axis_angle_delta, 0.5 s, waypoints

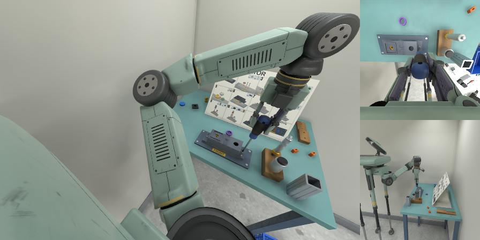R 612 -30 202, 0 1 -100, 3 -100 0, 31. Base. Camera 225 45 486, 62 40 -68, 54 -84 0

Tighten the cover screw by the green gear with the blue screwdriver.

position: -0.1 0.1 -0.3; rotation: 0.00 0.00 -1.00 62.1; gripper: 0.0
base: 0.0 0.0 0.0
